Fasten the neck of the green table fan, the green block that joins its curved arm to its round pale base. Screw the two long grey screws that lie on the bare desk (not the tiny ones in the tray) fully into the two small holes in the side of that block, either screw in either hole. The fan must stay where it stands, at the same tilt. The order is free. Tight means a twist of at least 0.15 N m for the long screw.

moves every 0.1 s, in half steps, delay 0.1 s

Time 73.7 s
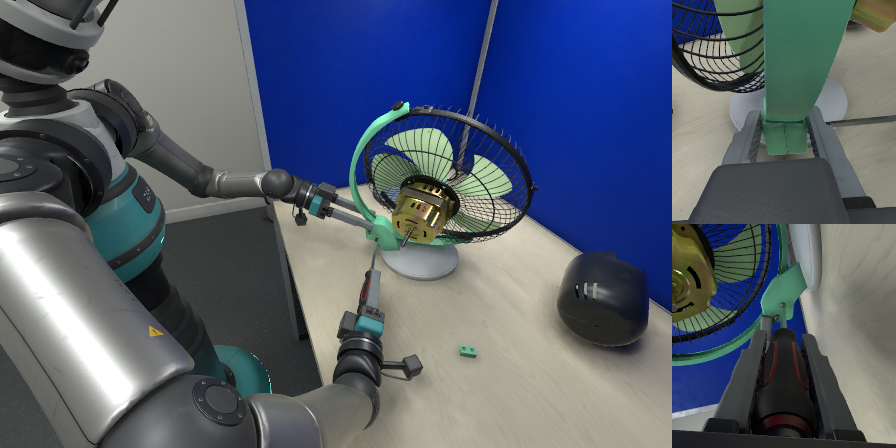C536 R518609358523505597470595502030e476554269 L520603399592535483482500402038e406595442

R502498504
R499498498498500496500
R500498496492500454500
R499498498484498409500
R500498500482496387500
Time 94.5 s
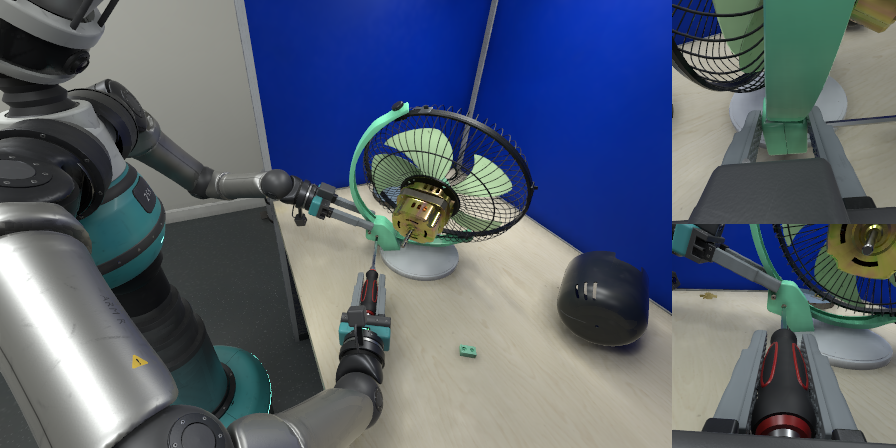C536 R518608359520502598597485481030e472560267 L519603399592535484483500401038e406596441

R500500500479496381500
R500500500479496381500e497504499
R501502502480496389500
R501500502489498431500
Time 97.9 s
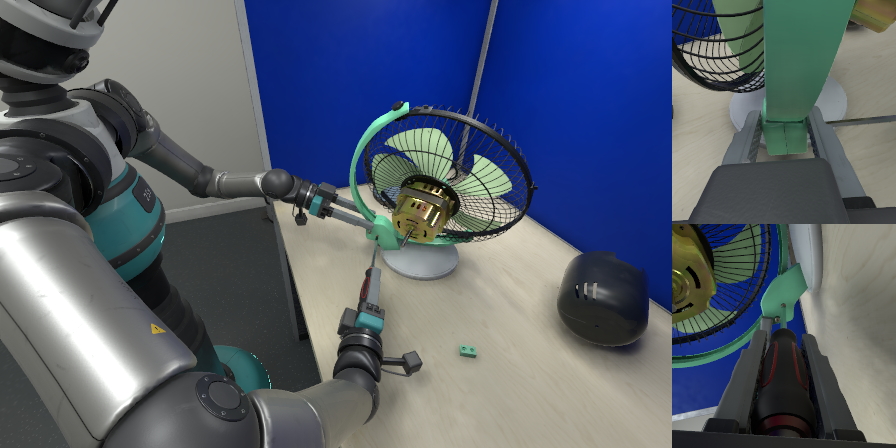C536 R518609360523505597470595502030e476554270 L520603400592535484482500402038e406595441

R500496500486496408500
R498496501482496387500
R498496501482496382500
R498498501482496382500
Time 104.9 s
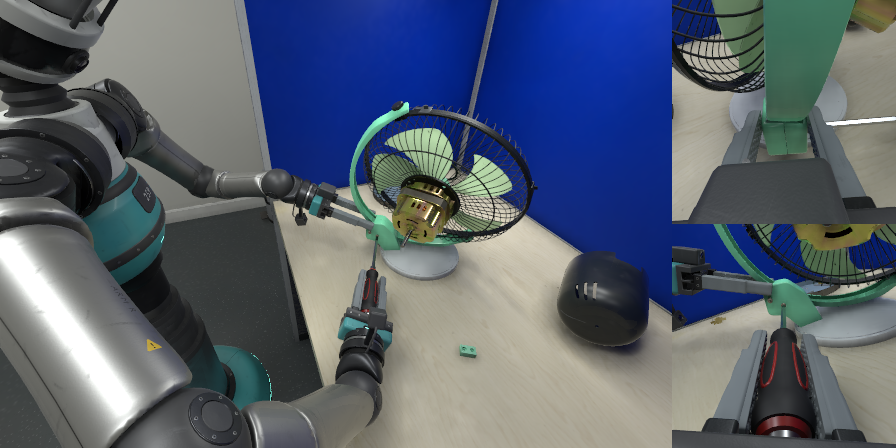C536 R518609360521501598588542480030e475557270 L520603400592535484482500402038e406595441

R500498511521506621500
R500498511523506620500e507494506
R500498511524504622500e507496508
R502498510521504615500e514488514
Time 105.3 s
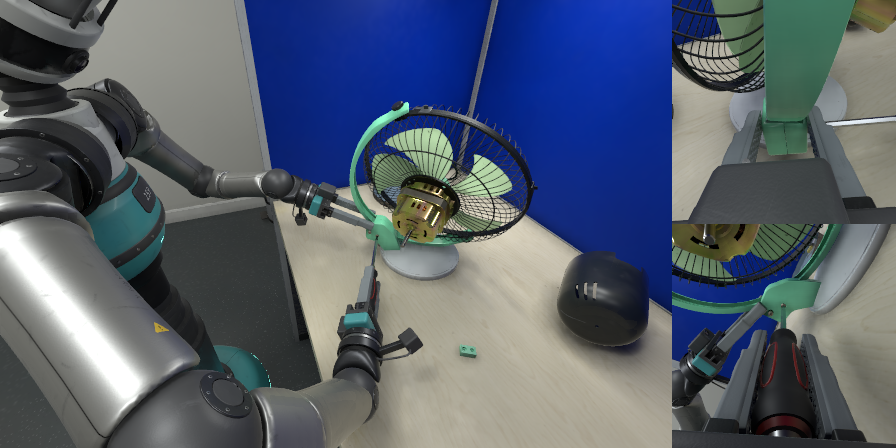C536 R518609360523504597523597491030e476554270 L520603400592535484482500402038e406595441

R500498504513502575500
R499496498505500522500
R498496496495498457500
R499496498486496408500
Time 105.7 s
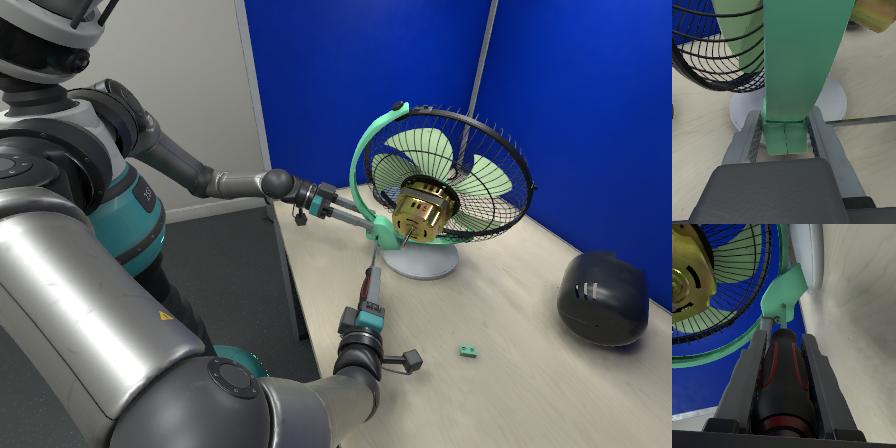C536 R518609360523505597471596501030e478552271 L520603399592535484483500402038e406596441

R498496501482496387500
R498496501482496382500
R498498501482496382500
R498498501481496380500
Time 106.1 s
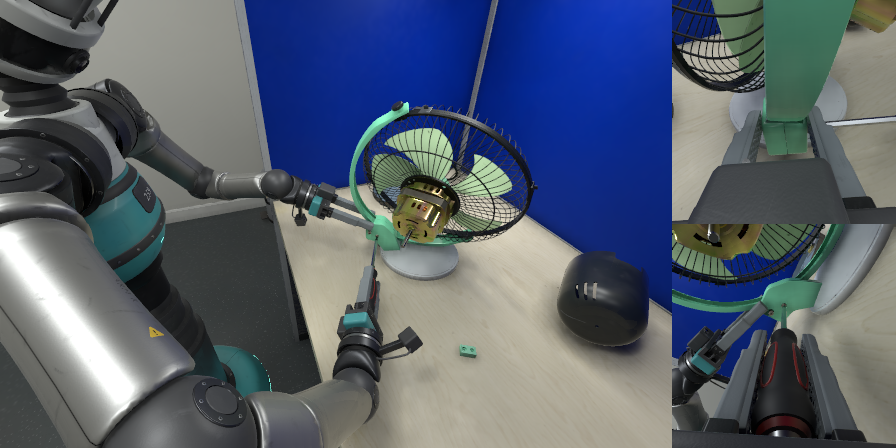C536 R518608360523503597545588486030e475555269 L520603399592535484483500401038e406596441

R498498501481494380500
R498498501482494382500
R498498501482496382500
R498498501479496381500
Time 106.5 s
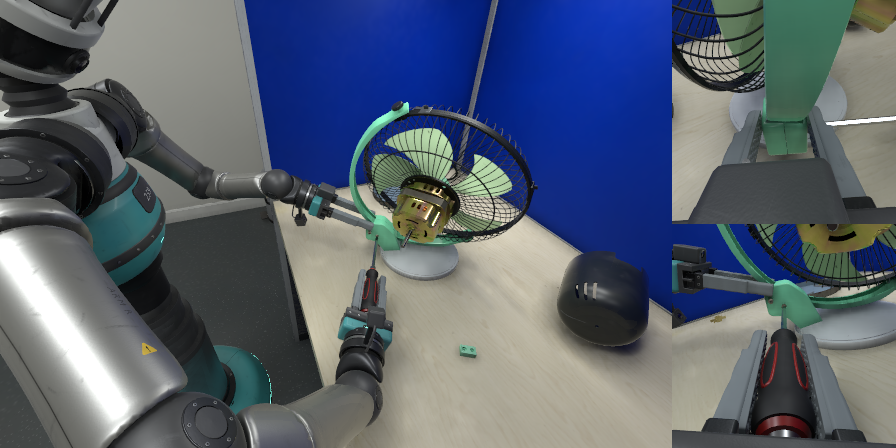C536 R518608360521502598596518480030e473559268 L520603399592535484483500401038e406596441

R498500501479496381500e497504499
R498502501479496381500
R500500500480496383500
R501500502480496389500
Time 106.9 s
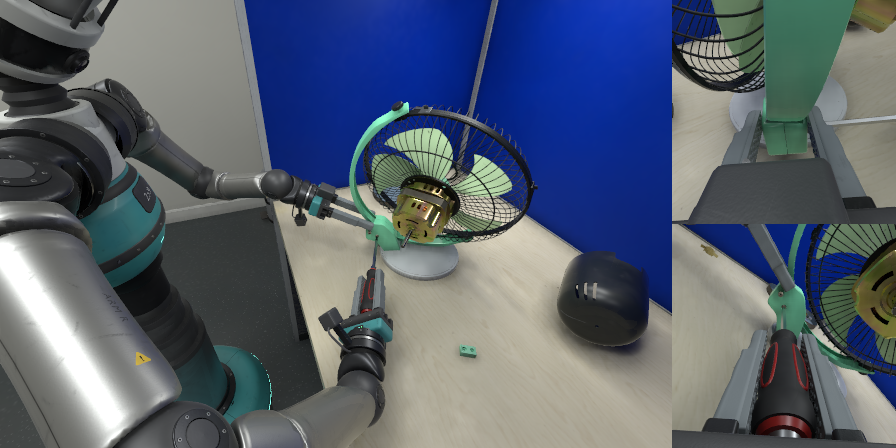C536 R517608360518502598575435488030e472560268 L520603399592535484483500401038e406596441

R501500502488498429500
R502500504
R504500509501502497500
R503498514504502509500
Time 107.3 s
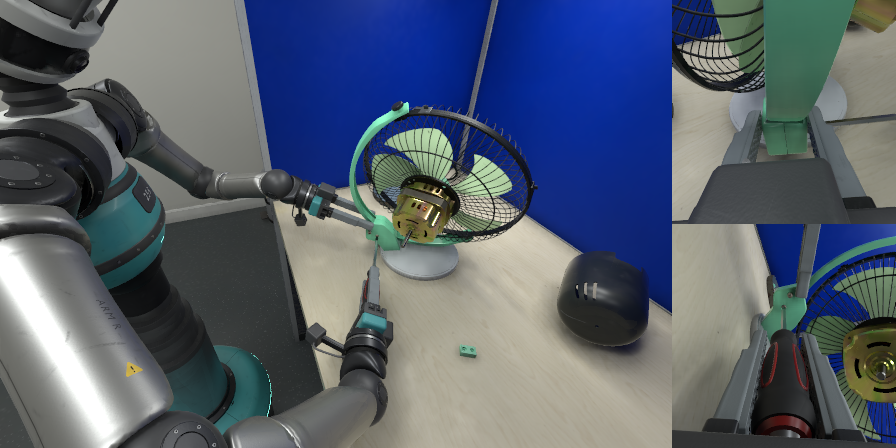C536 R517608360517504598531405498030e471562267 L520603399592535484483500401038e406596441

R502498514510502552500
R501496513518504596500
R501496513520504617500
R503496512521504621500
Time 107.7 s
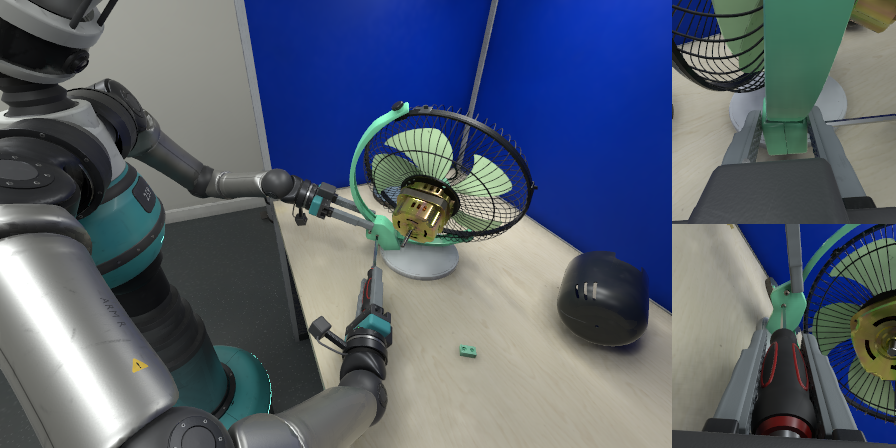C536 R518609360518502598561421491030e471561268 L520603400592535484482500402038e406595441

R503496512522504623500
R501496513522504623500
R500496511522504623500
R500498511523504625500
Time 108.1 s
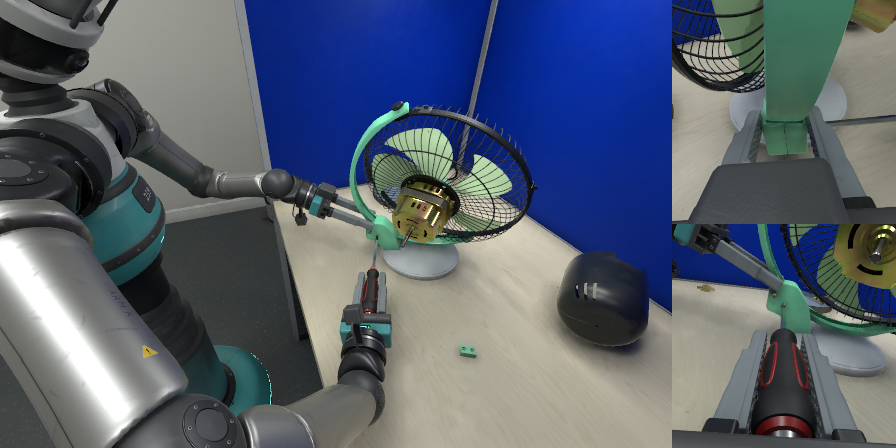C536 R518608360520502598598498480030e473559269 L520603400592535484482500402038e406595441

R502498510523504625500
R502498510521504615500
R500496511514502572500
R500496511508502529500
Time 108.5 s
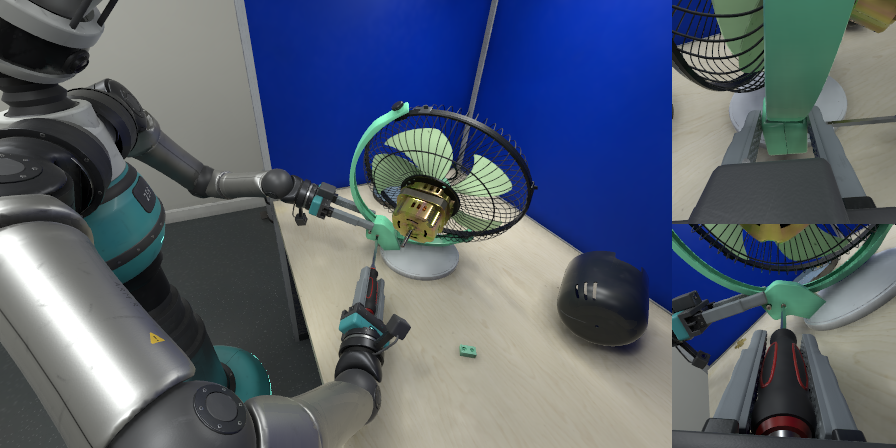C536 R519608360522502597563576484030e475556270 L520603400592535484482500402038e406595441

hold
hold
R500496511510502552500
R502498510519502600500
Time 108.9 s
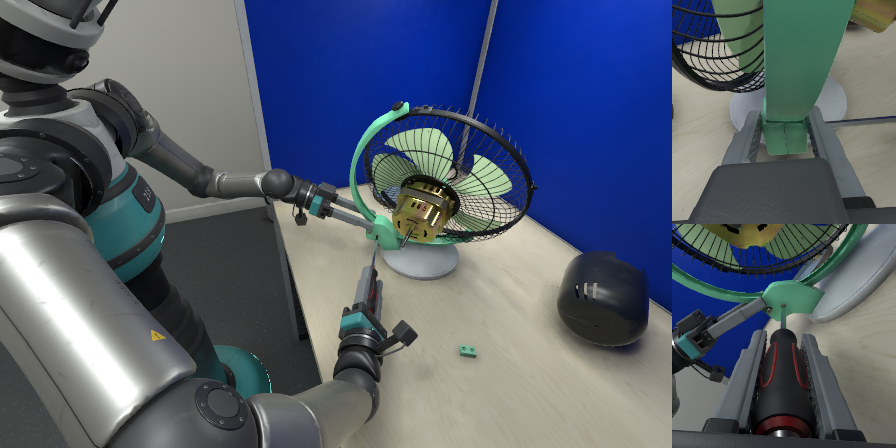C536 R518609360523503597554583485030e475556270 L520603400592535484482500402038e406595441

R502498510523504620500
R500498511521504615500e503496503
R500496511515502574500
R500498511508502529500
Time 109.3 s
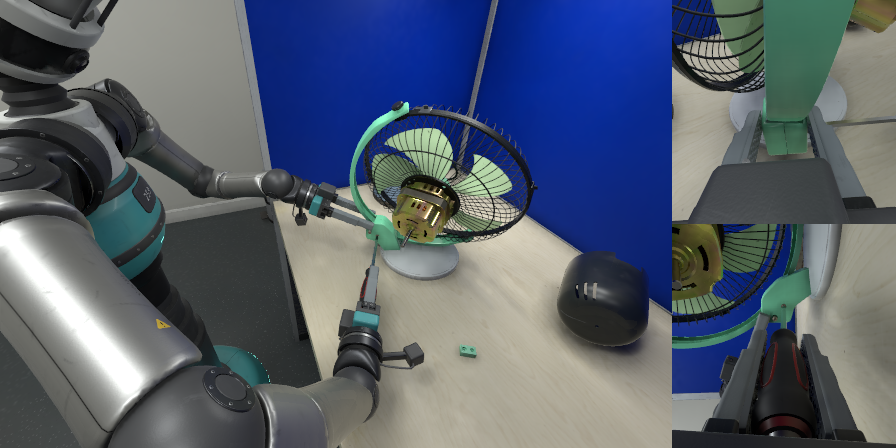C536 R519609360523505597481598499030e477554271 L520603400592535484482500402038e406595441

R500496511
hold
hold
R500496504
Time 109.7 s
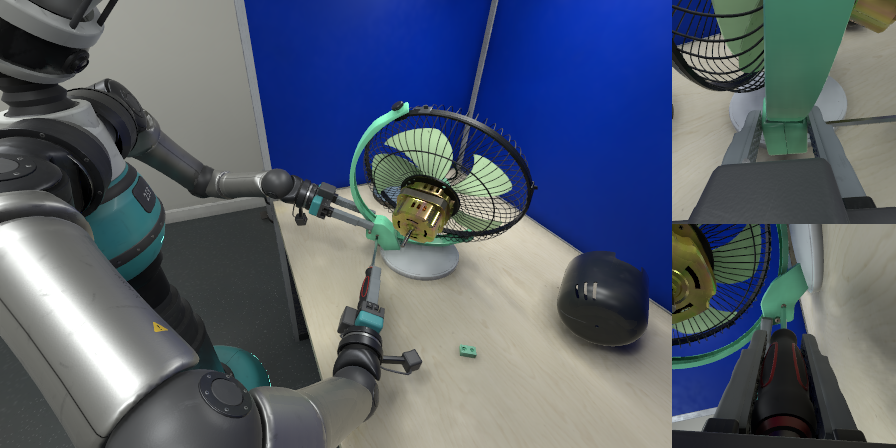C536 R519609361523505597470595502030e476554270 L520603400592535484482500402038e406595441

R499496498500500496500
R499496498494498453500
R499496498486496408500
R500496500482496387500
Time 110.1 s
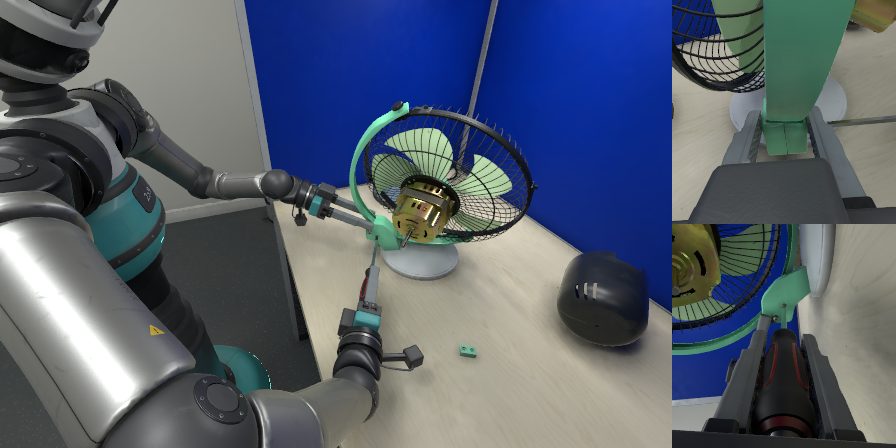C536 R518608360523504597503600495030e475555269 L520603399592535484483500401038e406596441

R500496500482496382500
R498496501481496380500
R498496501481496380500
R498498501482496382500
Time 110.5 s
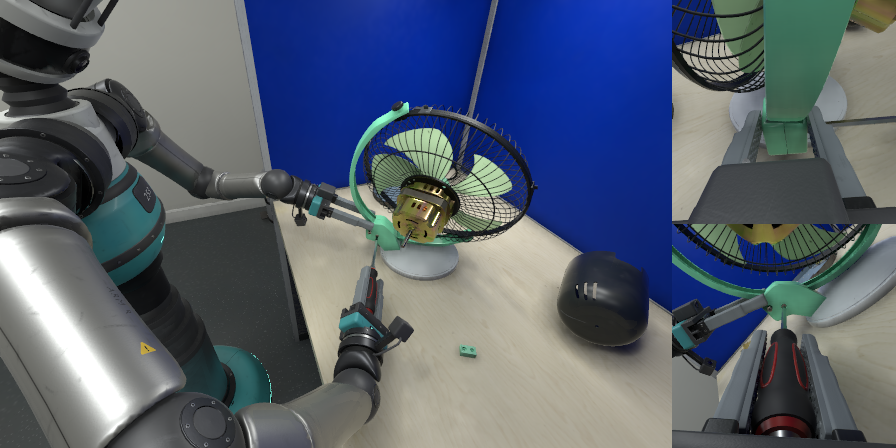C536 R518608360522503597572567482030e473558268 L520603399592535484483500401038e406596441

R498498501482494382500
R498498501480496383500
R498500501479496381500
R498500501479496381500
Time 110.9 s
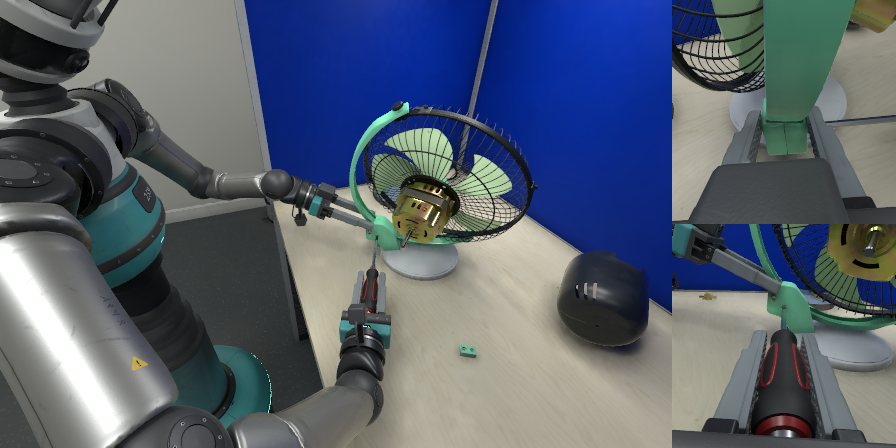C536 R518608360520501598597485481030e471561267 L520603399592535484483500401038e406596441

R500502500479496381500
R500502500479496381500e500500500
R501500502483498390500
R502500506489500431500e505494502
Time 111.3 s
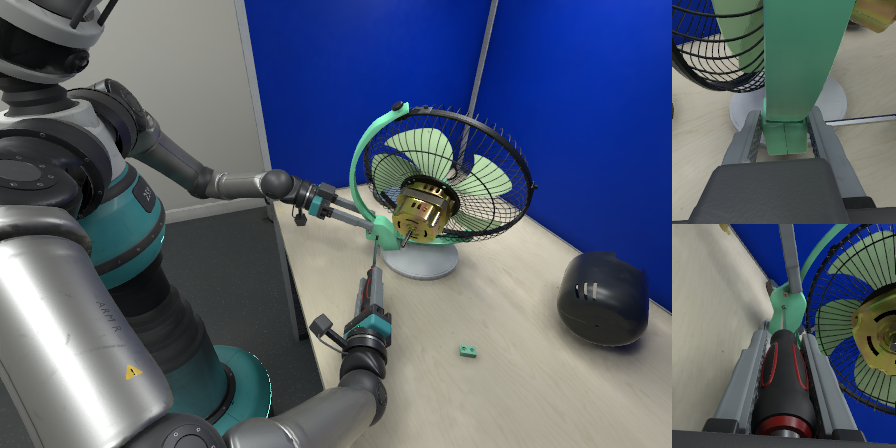C536 R517608360517503598550414494030e470563267 L520603399592535484483500401038e406596441

R503498512496500476500 L499500492
R504498516 L498500490
R504498520 L497500486
R500498522 L496500484
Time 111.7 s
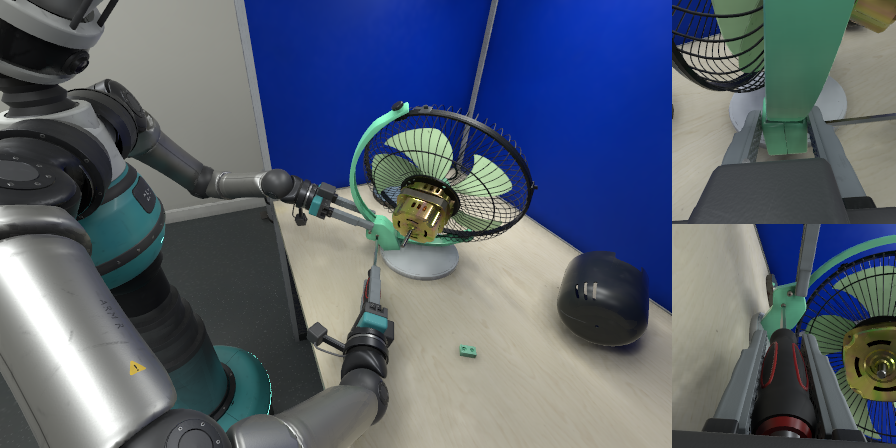C536 R518609360517504598531405498030e471562267 L520603400592535484483500402038e406596441

R499498524503500507500 L497500482
R499496524508500536500 L496500480
R500496522512502566500
R500494522514502583500
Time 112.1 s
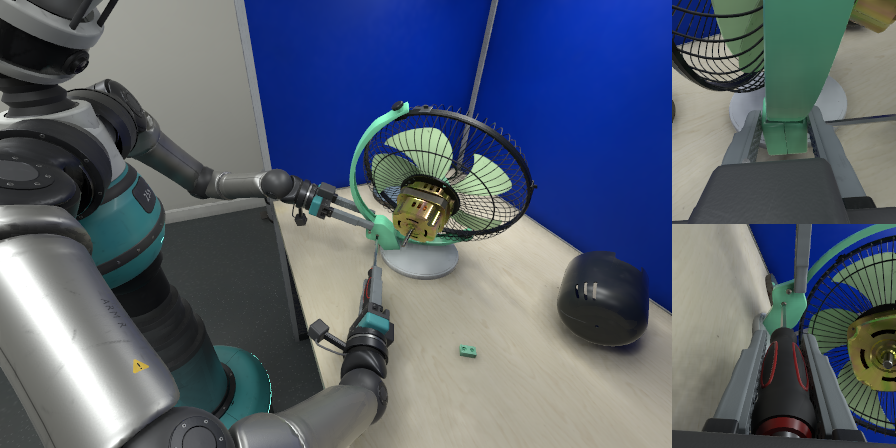C536 R518609361518503598546411494030e471562268 L520603400592535485483500401038e406596441

R498494522516502586500
R498494522519502587500
R500494522519502587500
R500492522518502586500
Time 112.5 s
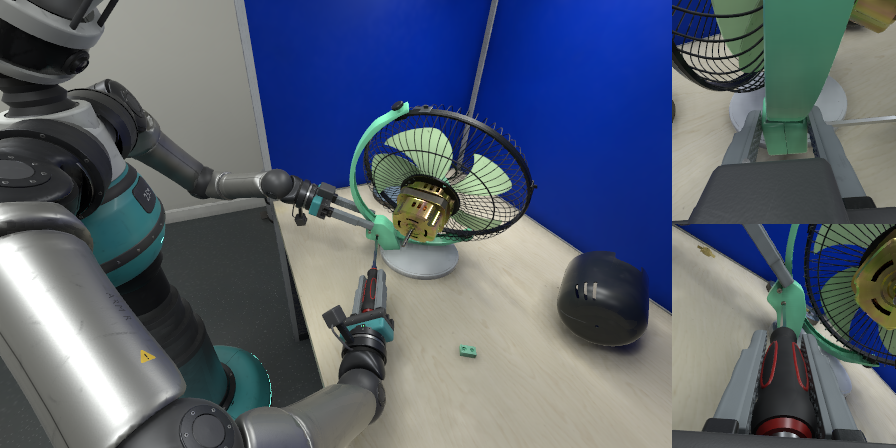C536 R518609361520502598588455483030e473560269 L520603400592535485483500401038e406596441

R500492522518502586500
R502492521519502587500
R502494521518502581500
R502494521513502553500
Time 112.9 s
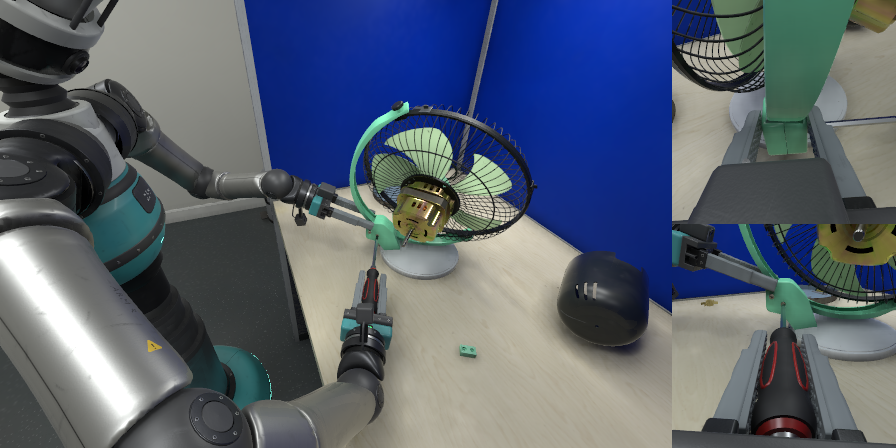C536 R519609361520502598597515480030e474559270 L520603400592535485483500401038e406596441

hold
hold
hold
R502492521509502537500
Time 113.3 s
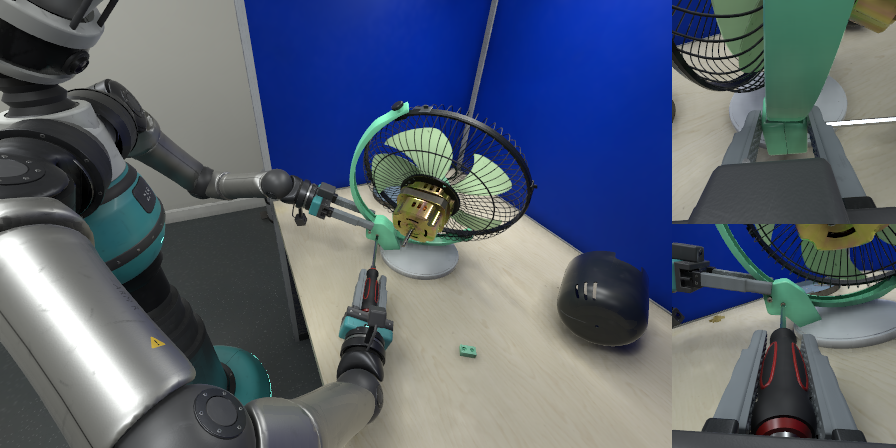C536 R519609361521502598593529480030e475558270 L520603400592535485483500401038e406596441

R502494521514502572500
R502494521516504586500
R502496521517504588500
R502496521517504588500
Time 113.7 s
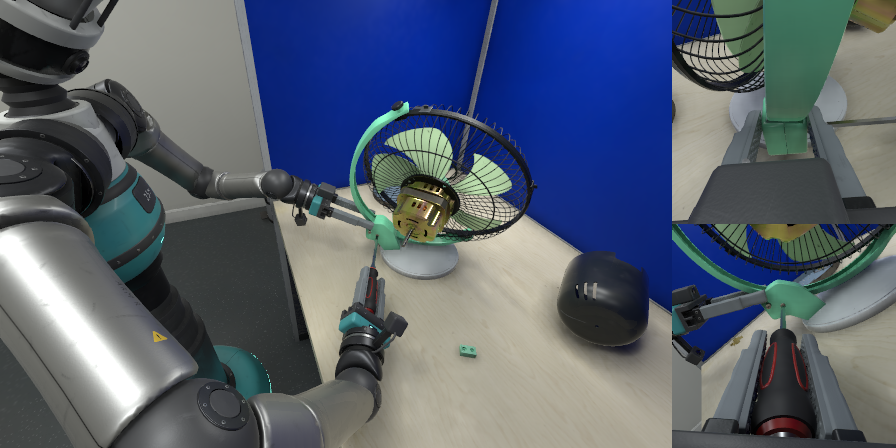C536 R519609361522502597563576484030e476556271 L520603400593535485484500401038e406596441

R502496521517504588500
R502496521517502588500
R501498519517502588500
R501498519517502588500e508494510
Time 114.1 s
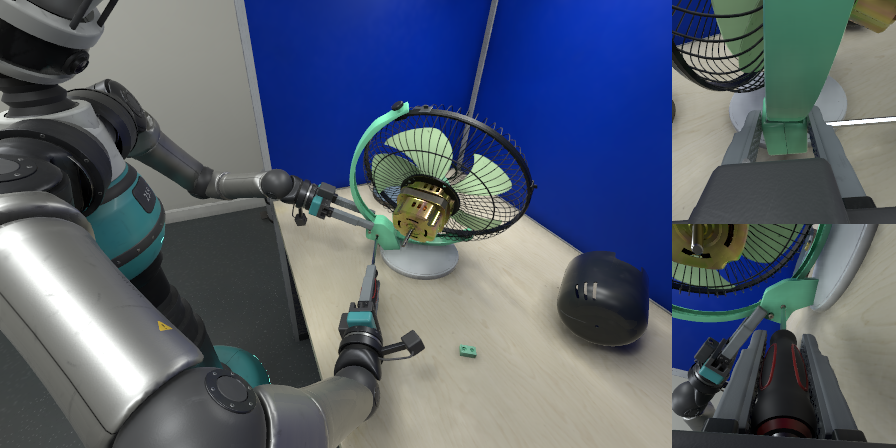C536 R519609361523503597515599493030e477555271 L520603400593535485484500401038e406596441

R499496520516502582500e502502504
R501496519510502552500e498504501
hold
hold
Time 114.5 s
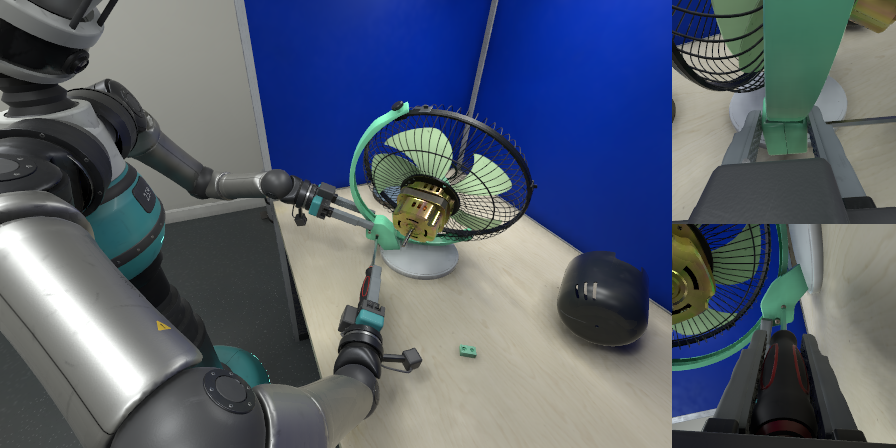C536 R519609361523505597468595503030e477554271 L520603400593535485484500401038e406596441

hold
R501496519506500519500
R501496519508502540500
R502496521510502550500
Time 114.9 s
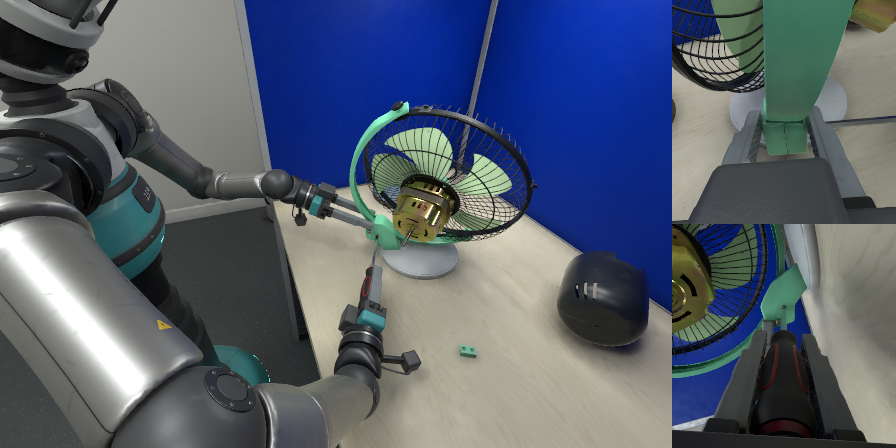C536 R519609361523505597459591505030e477554271 L520603400593535485484500401038e406596441

R502496521509502548500
R502494521506500530500
hold
R499494520504500505500
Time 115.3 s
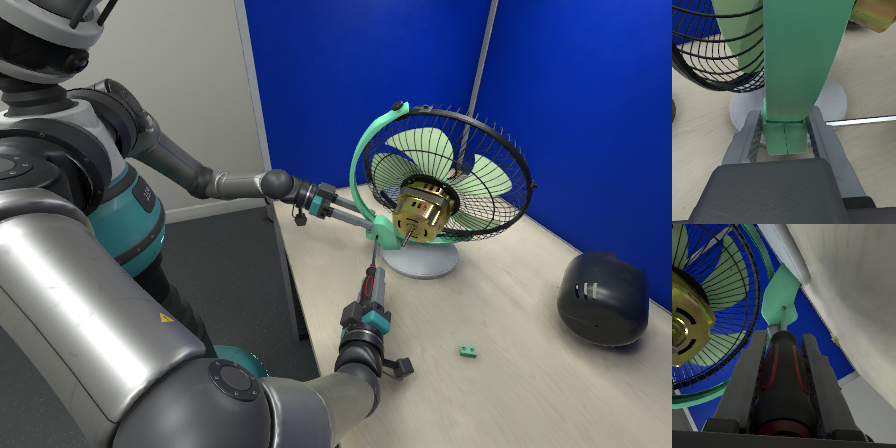C536 R519609361523507597437577510030e478553272 L520603400593535485484500401038e406596441

R499496520503500503500
hold
hold
hold
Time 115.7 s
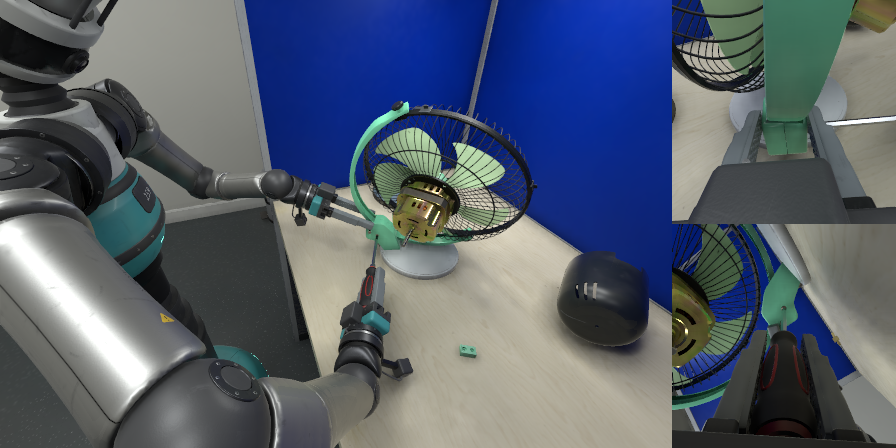C536 R519609362523506597437577510030e478553272 L520603400593535485484500401038e406596441

hold
hold
hold
R499494520505500522500
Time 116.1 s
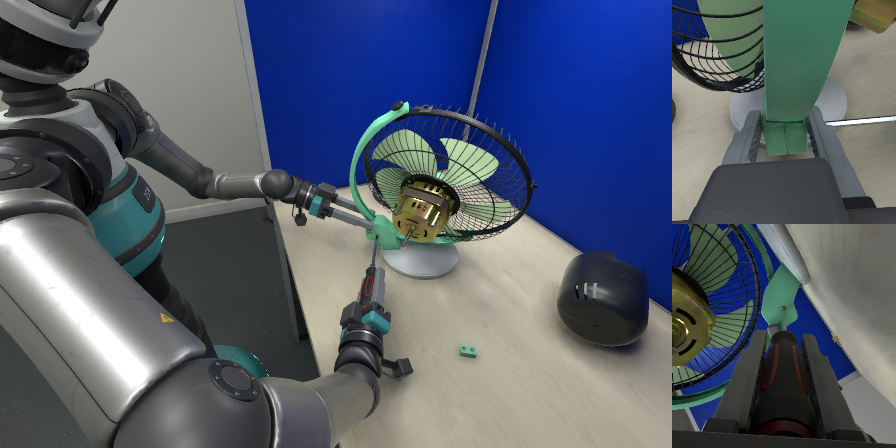C536 R519609362523506597437577510030e478553272 L520603400593535485484500401038e406596441

R499494520509500542500
R502494521512500551500
R499498520512502551500
R495500519513506538500
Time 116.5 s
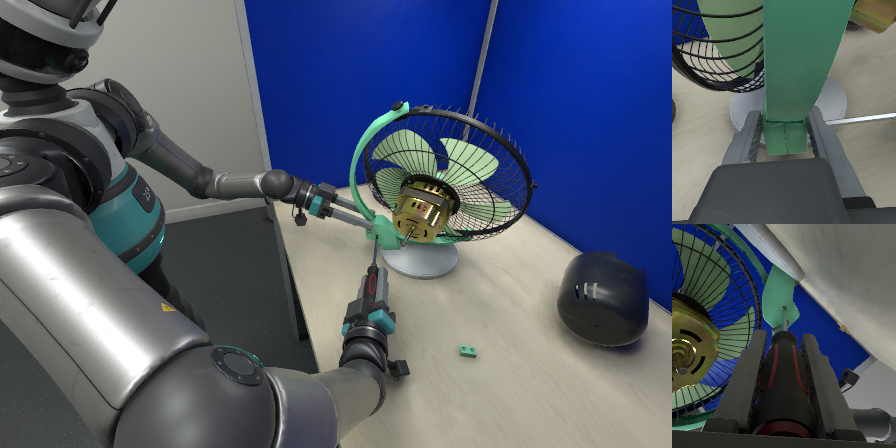C536 R520608362520510597421560511030e479551272 L520603400593535485484500401038e406596441

hold
R492504518515506515500
hold
hold
R496500506507504508500 L497500482
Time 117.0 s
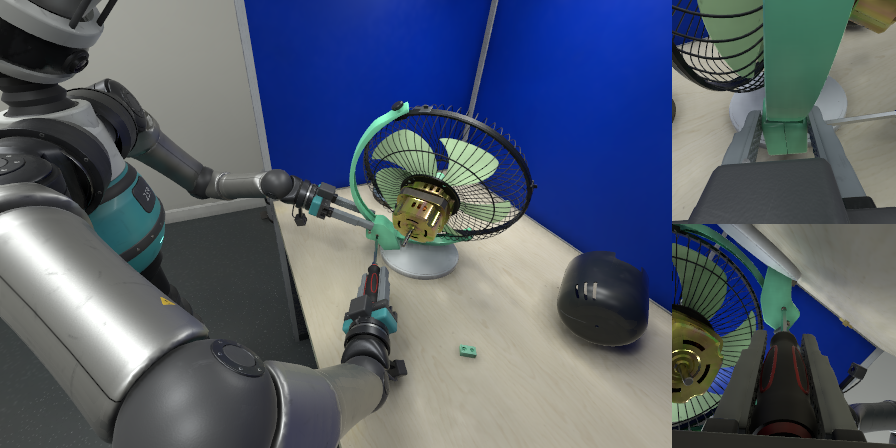C536 R520608362520511597417554511030e479549273 L520603400593535485484500401038e406596441

R498496494503500503500 L498500484
R499494487500500500500 L499500487
R499494481499500498500 L499500492
R495494478498498486500
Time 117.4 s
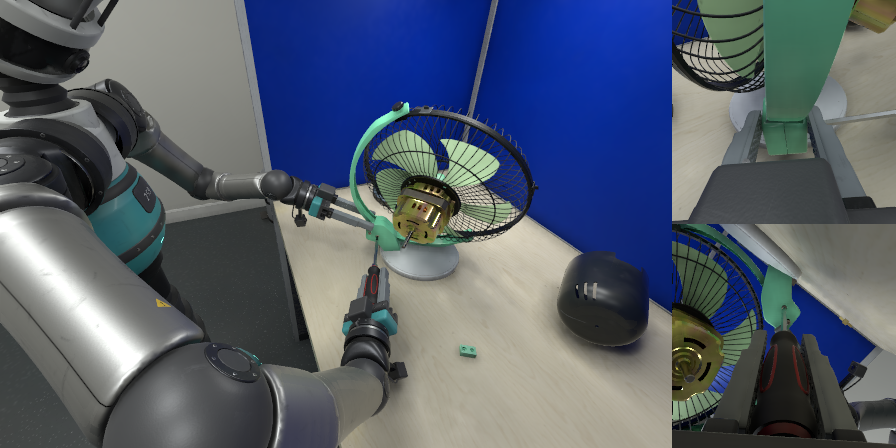C536 R519607360520511597417554511030e479548272 L520603399592535485483500401038e406596440

R495494478495496467500
R496494484492494438500
R496496491490494413500
R493496494490492401500
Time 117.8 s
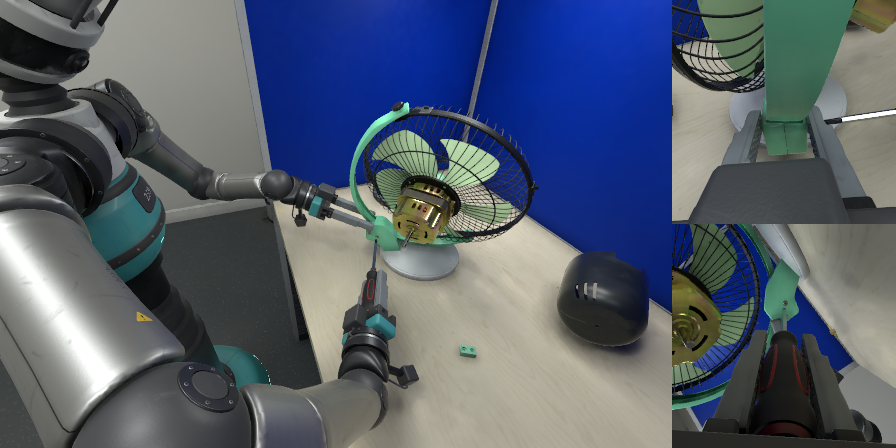C536 R519606356520510597439579504030e476548268 L520603399592535484483500401038e406596440

R491494495489494399500
R490494496489496399500
R488494496487496399500
R488494496487498399500
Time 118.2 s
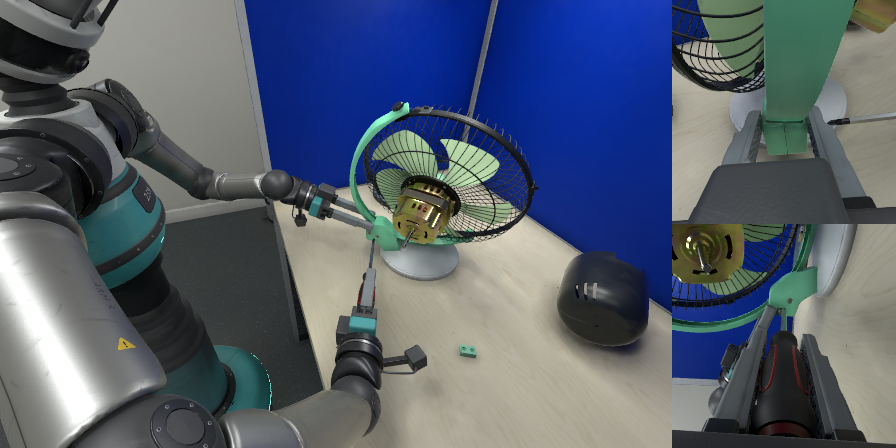C536 R517605355522505598510599493030e473552265 L520603399592535484483500401038e406596440

R486494497488498397500
R484494498488500397500
R485494500488500401500
R491498504488500418500
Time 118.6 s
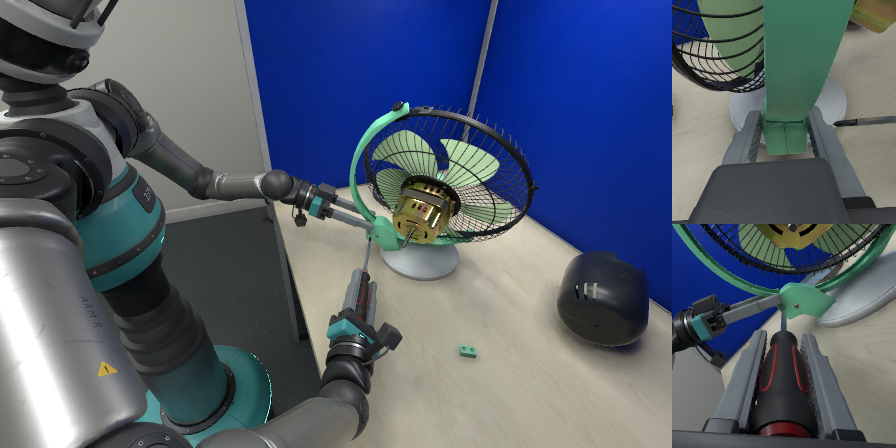C536 R513604355523500597574564482030e469555262 L520603399592535484483500401038e406596440

R497500510490498439500
R501500508495498466500
R502500504497500488500
hold
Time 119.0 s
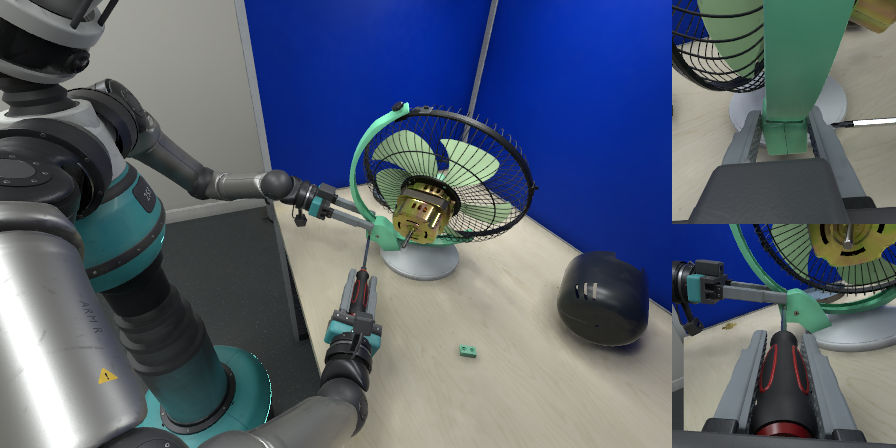C536 R513604356521499598593531480030e468557263 L520603399592535484483500401038e406596440

hold
R501502502
R500506504498498501500
R500506504
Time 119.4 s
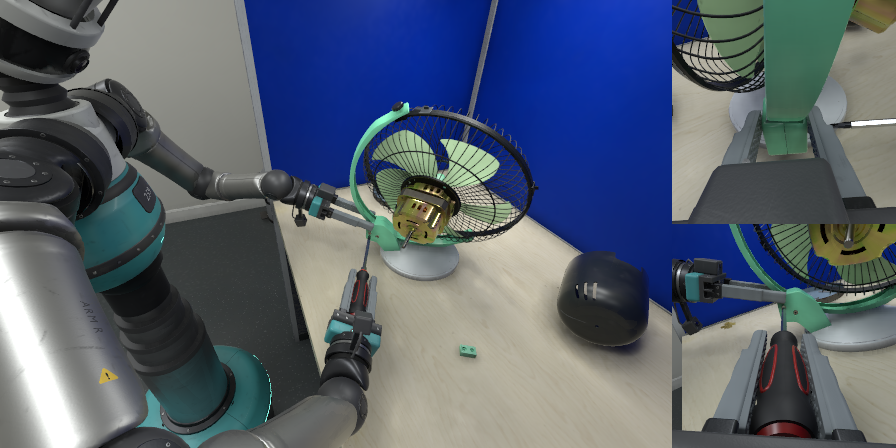C536 R513605356522499598593531480030e468557263 L520603399592535484483500401038e406596440

hold
R501500502
hold
hold
hold
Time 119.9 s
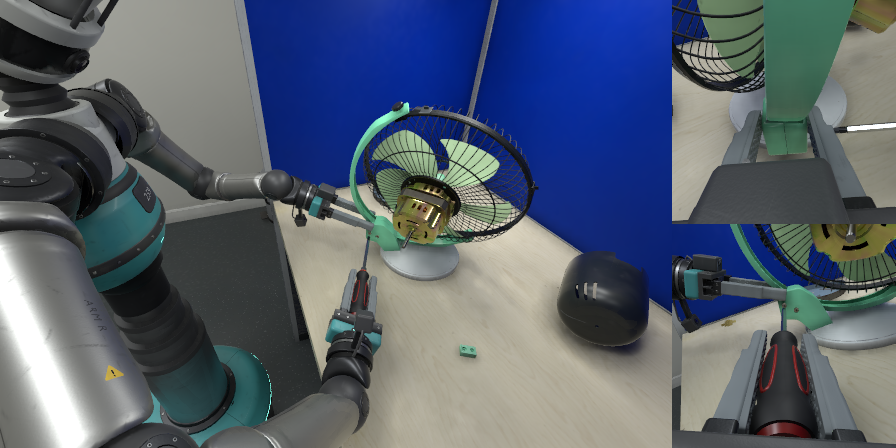C536 R513605357521500598593531480030e469558263 L520603399592535484483500401038e406596440

R499498503
R500496504
hold
R501498502
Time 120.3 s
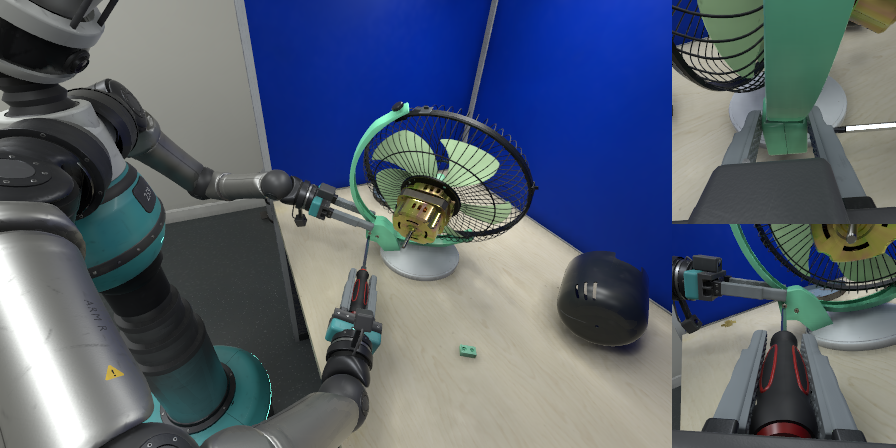C536 R513605358521500598593531480030e469558263 L520603399592535484483500401038e406596440

R500500504
R501500508
R501500508
R501500508e507498506
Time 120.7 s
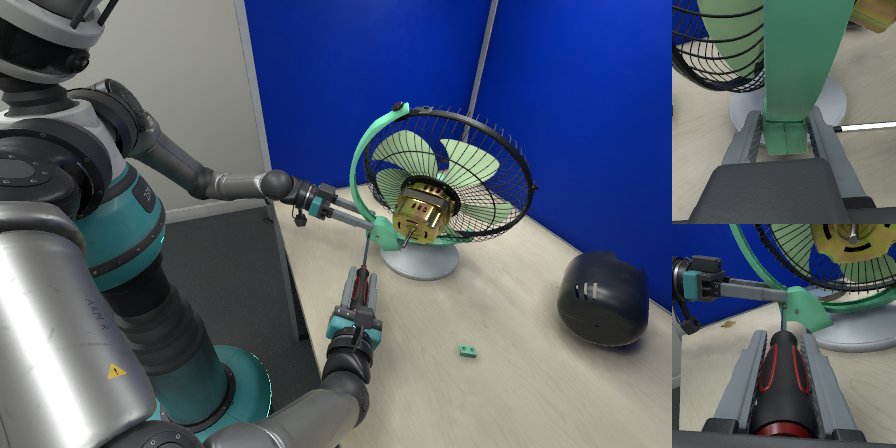C536 R513605359521500598593531480030e469558264 L520603399592535484483500401038e406596440

R503500512e510498509
R503498518502500506500
R503498518508502540500
R504498516513504579500
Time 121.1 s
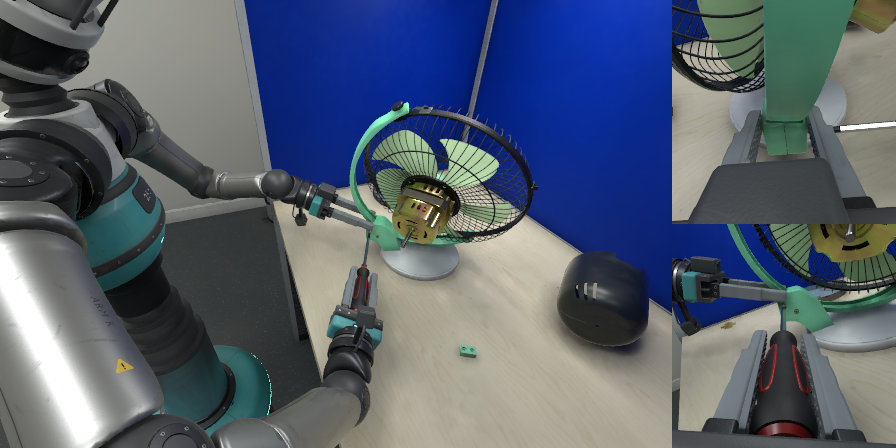C536 R514605359521500598592534480030e470558265 L520603399592535483482500402038e406596441

R503498514517504599500
R503498514518504603500
R505498513519504605500
R505498513520506606500
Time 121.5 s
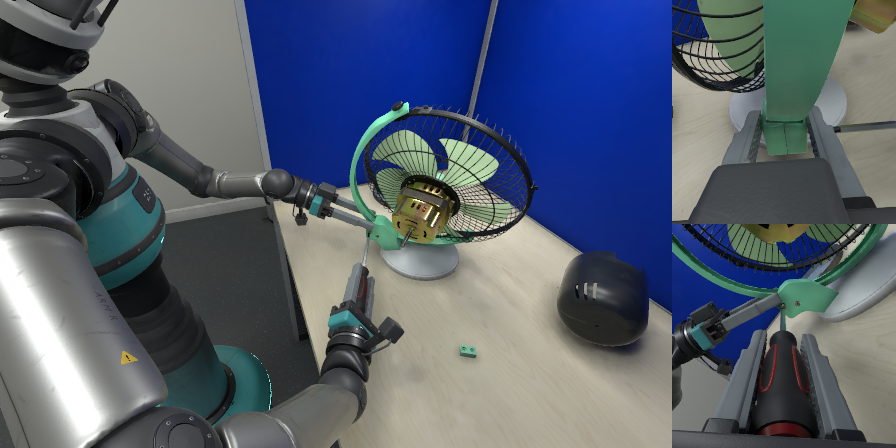C536 R514606359523501597551585487030e472556265 L520603399592535483482500402038e406595442

R503500514518506607500
R501500513517504599500
R501498513511502563500
R501498513504502524500
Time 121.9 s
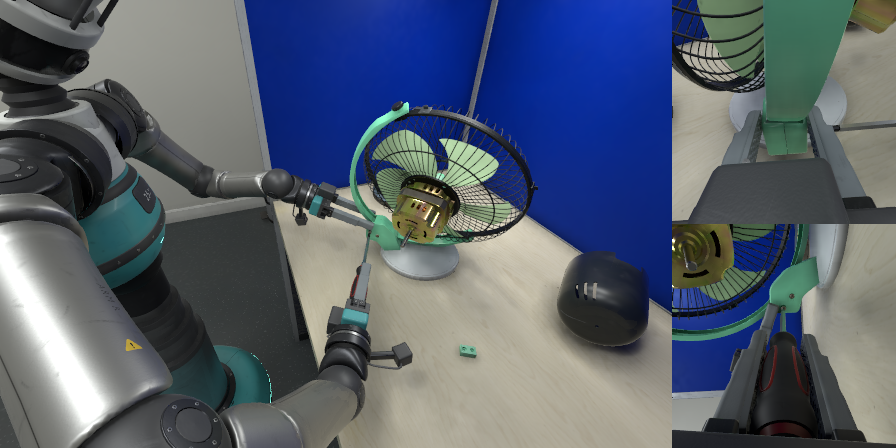C536 R514606359525504597479598501030e473553266 L520603400592535483482500402038e406595442

hold
hold
R501498508
R502498504498500494500
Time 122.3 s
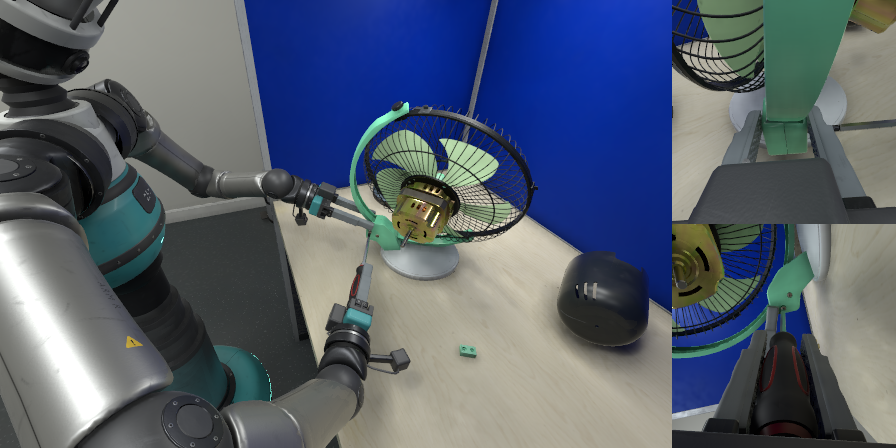C536 R514606359525505597469595503030e473553266 L520603400592535483482500402038e406595442

R501498502491498452500
R501496502484496407500
R500496504479496385500
R498496505479496379500
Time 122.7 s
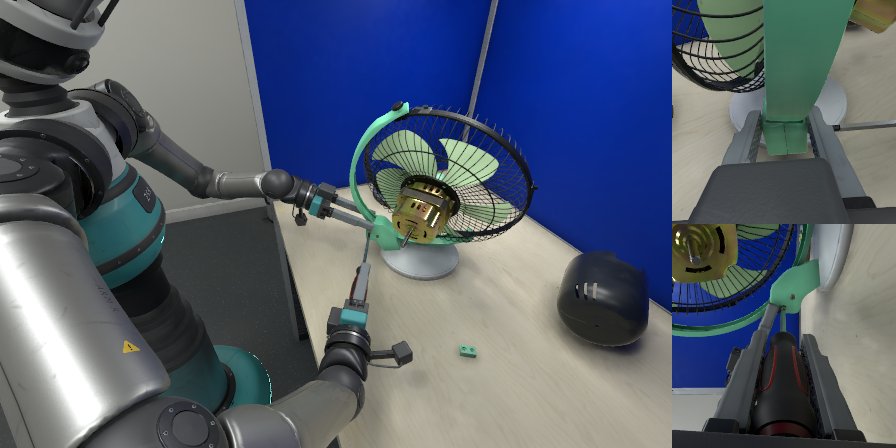C536 R514605359525503597513599494030e472555265 L520603399592535484483500402038e406596441

R498498505479496379500
R498498505479496379500
R498500505479496379500
R498500505479496379500e499508503
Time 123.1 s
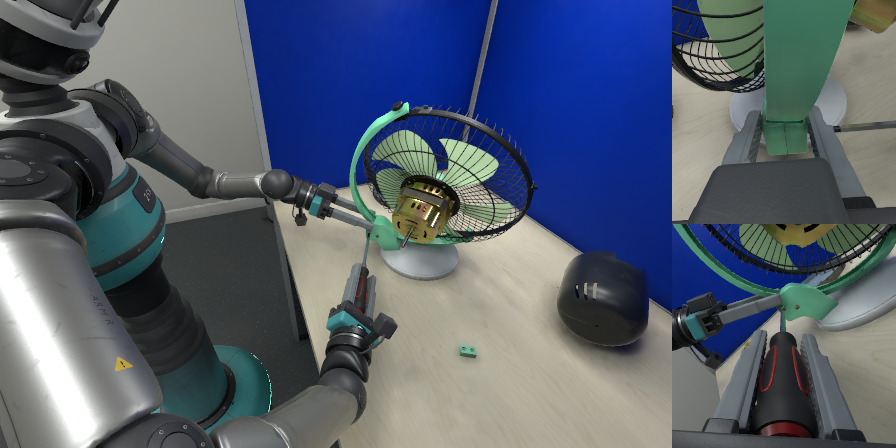C536 R514605359523500597578560482030e470557264 L520603399592535484483500402038e406596441

R498500505477496380500
R497500503477496380500
R497502503477496382500
R497504503479496381500
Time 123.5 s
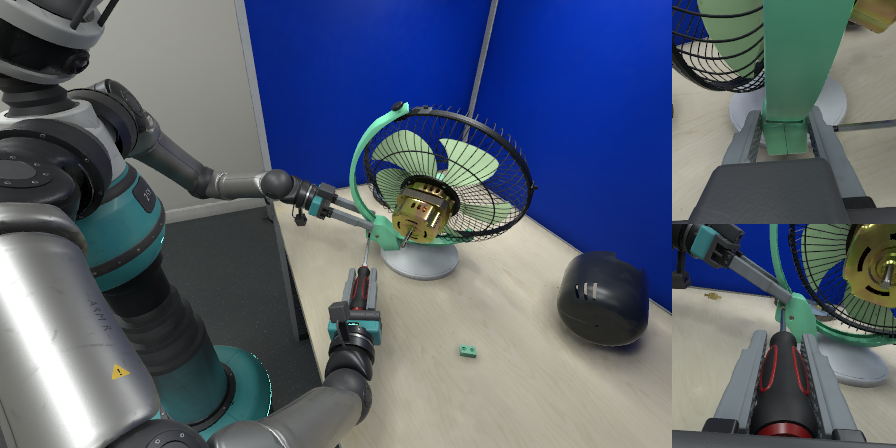C536 R513605360519500598595474482030e469559264 L520603399592535484483500401038e406596441

R499504503479496381500
R499504503479496390500
R499502503486498430500e499498498
R499502503493500473500
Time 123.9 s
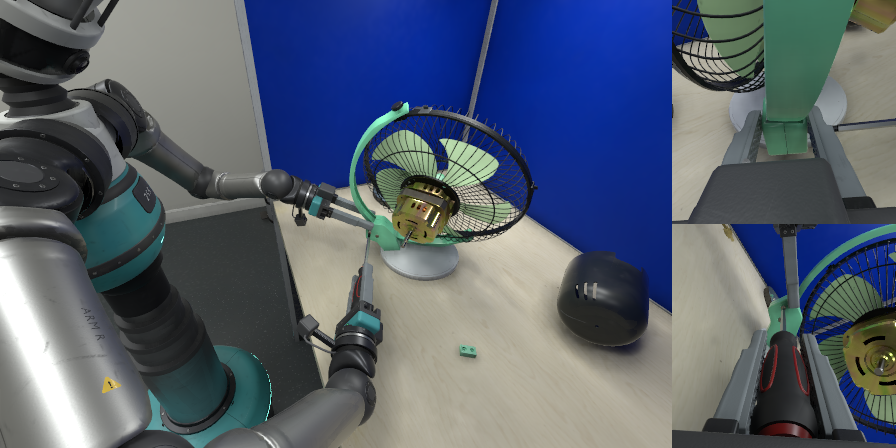C536 R513605360516502599542410495030e467561264 L520603399592535484483500401038e406596441

hold
R501500502
R502500504
R503500507
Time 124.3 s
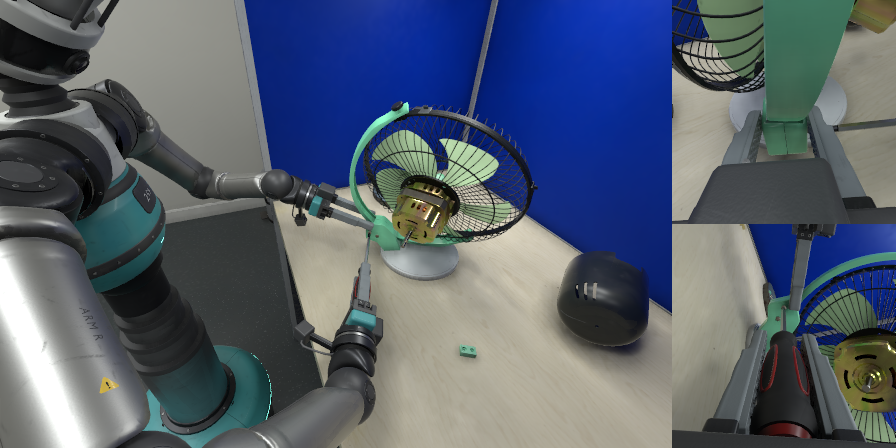C536 R513605360516503599531405497030e468561263 L520603399592535484483500401038e406596441

R503500514501500508500
R503498514509502548500
R502496514516504593500
R501494513521504615500
